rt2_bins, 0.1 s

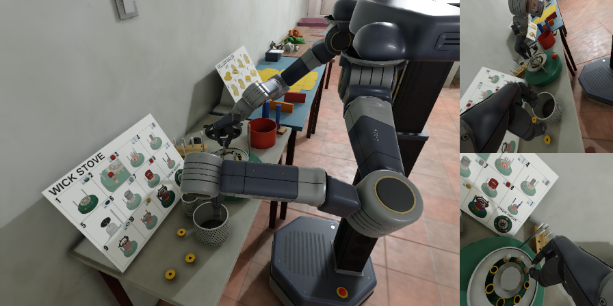R 471 34 142, 2 1 -100, 98 -20 2, 0, tips 15 36 124, 16 55 125, 7 45 63, -10 43 56, -22 41 51. L 404 400 204, 0 0 -100, -25 97 0, 39, tips 15 -20 124, 23 -73 126, 6 -74 126, -10 -40 65, -21 -39 60. Base. Camera 265 828 700, 18 -78 -59, -98 -20 -4

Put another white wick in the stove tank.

0 128 128 123 128 128 128 255 128 128 128 128 128 128 128 128 128 128 128 128 128 128 128 128 128 128 128 128 128 151 128 128 128 128 128 128 128 128 128 128 128 128 128 128 128 128 128 128
